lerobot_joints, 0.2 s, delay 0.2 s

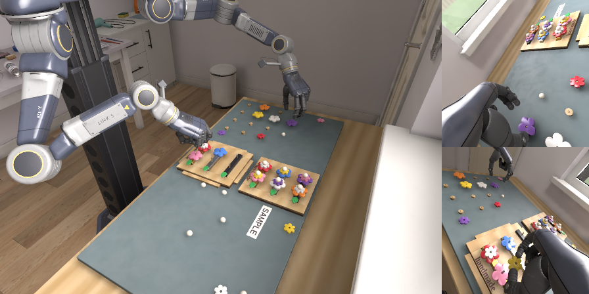R joints 61 38 -105 121 27 -68 34, 369 -30 90, -7 16 -98, 87 49 2, 11, tips 18 29 107, 18 64 108, 6 45 63, -10 43 56, -22 42 51. L joints 61 79 -104 72 105 -41 -36, 568 313 83, 0 0 -100, -80 60 0, 48, tips 15 -15 124, 24 -79 126, 7 -79 125, -10 -40 66, -21 -39 59. Torso joints 569. Base. Camera 798 -617 614, -40 69 -60, 88 48 -3
{"right_j1.pos": 61.1, "right_j2.pos": 37.8, "right_j3.pos": -104.7, "right_j4.pos": 120.5, "right_j5.pos": 26.5, "right_j6.pos": -68.0, "right_j7.pos": 33.6, "right_grip.pos": 11, "right_thumb_x.pos": 18.0, "right_thumb_y.pos": 28.7, "right_thumb_z.pos": 106.5, "right_index_x.pos": 17.8, "right_index_y.pos": 64.3, "right_index_z.pos": 108.1, "right_middle_x.pos": 6.5, "right_middle_y.pos": 45.0, "right_middle_z.pos": 63.3, "right_ring_x.pos": -10.3, "right_ring_y.pos": 43.1, "right_ring_z.pos": 56.4, "right_little_x.pos": -22.1, "right_little_y.pos": 41.9, "right_little_z.pos": 51.0, "left_j1.pos": 60.7, "left_j2.pos": 78.7, "left_j3.pos": -103.8, "left_j4.pos": 71.6, "left_j5.pos": 104.8, "left_j6.pos": -40.7, "left_j7.pos": -35.8, "left_grip.pos": 50, "left_thumb_x.pos": 14.9, "left_thumb_y.pos": -15.4, "left_thumb_z.pos": 124.1, "left_index_x.pos": 23.9, "left_index_y.pos": -78.7, "left_index_z.pos": 125.7, "left_middle_x.pos": 6.7, "left_middle_y.pos": -78.7, "left_middle_z.pos": 125.3, "left_ring_x.pos": -10.1, "left_ring_y.pos": -40.0, "left_ring_z.pos": 65.8, "left_little_x.pos": -21.1, "left_little_y.pos": -38.8, "left_little_z.pos": 59.4, "t1.pos": 568.6, "forward.pos": 0.0, "left.pos": 0.0, "turn_left.pos": 0.0}

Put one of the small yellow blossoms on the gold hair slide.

{"right_j1.pos": 62.4, "right_j2.pos": 36.9, "right_j3.pos": -107.9, "right_j4.pos": 119.8, "right_j5.pos": 24.5, "right_j6.pos": -66.4, "right_j7.pos": 34.0, "right_grip.pos": 0, "right_thumb_x.pos": 18.0, "right_thumb_y.pos": 32.1, "right_thumb_z.pos": 105.0, "right_index_x.pos": 18.6, "right_index_y.pos": 59.8, "right_index_z.pos": 106.3, "right_middle_x.pos": 6.5, "right_middle_y.pos": 45.0, "right_middle_z.pos": 63.2, "right_ring_x.pos": -10.3, "right_ring_y.pos": 43.1, "right_ring_z.pos": 56.6, "right_little_x.pos": -21.6, "right_little_y.pos": 41.7, "right_little_z.pos": 51.4, "left_j1.pos": 59.6, "left_j2.pos": 75.5, "left_j3.pos": -101.8, "left_j4.pos": 66.0, "left_j5.pos": 107.1, "left_j6.pos": -43.0, "left_j7.pos": -44.4, "left_grip.pos": 50, "left_thumb_x.pos": 15.0, "left_thumb_y.pos": -15.7, "left_thumb_z.pos": 124.1, "left_index_x.pos": 23.9, "left_index_y.pos": -79.3, "left_index_z.pos": 125.7, "left_middle_x.pos": 6.7, "left_middle_y.pos": -78.7, "left_middle_z.pos": 125.3, "left_ring_x.pos": -10.2, "left_ring_y.pos": -39.9, "left_ring_z.pos": 65.8, "left_little_x.pos": -21.6, "left_little_y.pos": -39.1, "left_little_z.pos": 59.6, "t1.pos": 569.1, "forward.pos": 0.1, "left.pos": -0.1, "turn_left.pos": 0.0}
